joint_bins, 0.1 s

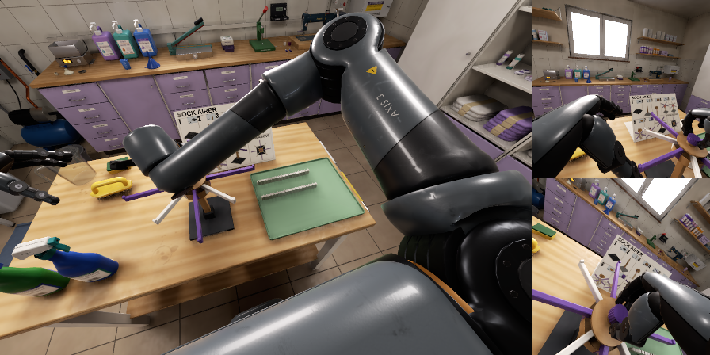R joints 103 32 -101 110 63 -79 123, 537 69 285, 1 0 -100, 96 -29 1, 29, tips 16 24 123, 26 70 125, 6 70 124, -13 41 57. L joints -6 72 17 114 107 -52 18, 539 334 377, 7 -69 -72, -99 7 -16, 96, tips 17 13 122, 29 -106 123, 6 -107 125, -18 -107 121. Torso joints 847. Base. Head -20 52. Camera 121 -25 715, 58 -21 -78, -34 -94 0

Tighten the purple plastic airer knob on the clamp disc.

126 140 124 133 117 156 95 115 128 128 128 128 129 128 128 128 128 128 127 130 128 128 128 128 128 128 127 255 128 128 128 128 128 128 128 128 128 128 128 128 129 128 128 128 128 128
